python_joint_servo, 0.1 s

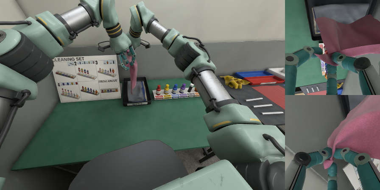R joints 100 18 -71 56 -138 97 66, 748 -134 281, 57 15 -81, -47 87 -17, 14, tips 0 -8 146, 6 6 146, -25 14 146. L joints 111 -1 -84 53 -107 106 44, 588 -100 280, 14 -30 -95, 94 34 3, 15, tips 0 8 147, 25 -14 147, -8 -6 146. Torso joints 265. Base. Head -17 43. Camera 107 -26 506, 70 -22 -69, -30 -96 0
right.servo_j([1.750, 0.318, -1.231, 0.984, -2.414, 1.687, 1.154])
right.gripper.move(0.014)
right.move_thumb(0.000, -0.008, 0.146)
right.move_index(0.006, 0.006, 0.146)
right.move_middle(-0.025, 0.014, 0.146)
left.servo_j([1.932, -0.026, -1.470, 0.917, -1.872, 1.847, 0.761])
left.gripper.move(0.015)
left.move_thumb(0.000, 0.008, 0.147)
left.move_index(0.025, -0.014, 0.147)
left.move_middle(-0.008, -0.006, 0.146)
torso.move(0.265)
base.move(0.000, 0.000, 0.000)
head.move(-0.300, 0.750)

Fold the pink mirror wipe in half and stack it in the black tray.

right.servo_j([1.749, 0.313, -1.231, 0.972, -2.414, 1.680, 1.151])
right.gripper.move(0.000)
right.move_thumb(0.000, -0.004, 0.144)
right.move_index(0.004, 0.002, 0.144)
left.servo_j([1.931, -0.030, -1.472, 0.904, -1.873, 1.844, 0.753])
left.gripper.move(0.000)
left.move_thumb(0.000, 0.005, 0.145)
left.move_index(0.025, -0.015, 0.147)
left.move_middle(-0.004, -0.002, 0.145)
head.move(-0.302, 0.750)
